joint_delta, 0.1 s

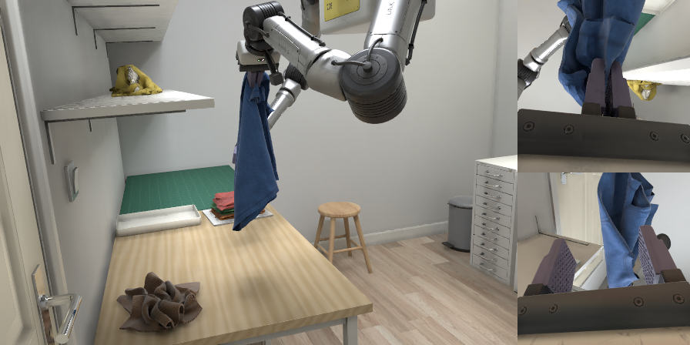R joints -10 49 -38 90 149 -39 -144, 309 -241 323, 38 89 -27, -92 31 -25, 69. L joints 27 28 -49 133 60 -77 -17, 329 2 574, 0 -71 -71, 100 0 0, 4. Torso joints 764. Base. Camera 592 1068 576, -23 -95 -22, -97 25 -6

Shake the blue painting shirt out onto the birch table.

R466416571470484455440494 L500500500500501501499497
